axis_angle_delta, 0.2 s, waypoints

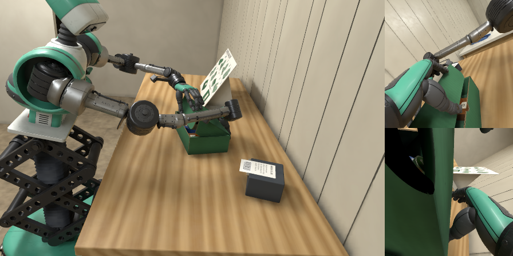R 694 -19 57, 29 32 -90, -15 95 28, 96, tips 14 -9 123, 21 106 124, 4 107 125, -12 107 122, -28 105 102. L 525 -37 138, 16 -58 -80, -34 73 -60, 91, tips 15 5 124, 16 -98 126, 5 -104 126, -13 -104 122, -28 -102 104. Base. Camera 356 -1090 589, 16 88 -44, 99 -14 9

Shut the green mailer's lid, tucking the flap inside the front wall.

right position: 0.3 -0.7 -0.7; rotation: 0.48 0.02 -0.88 1.3; thumb: 0.5 -0.4 -0.1; index: 0.1 -0.1 0.1; ring: 0.0 -0.1 0.0; little: 0.0 -0.1 0.0
left position: 0.6 0.7 -0.2; rotation: -0.78 -0.28 0.56 5.8; gripper: 8.8; thumb: -0.2 -0.1 0.0; index: -1.2 -0.3 -0.3; middle: 0.2 0.4 0.1; ring: 0.0 0.0 0.0; little: 0.0 -0.2 -0.1
base: 0.0 0.0 0.0
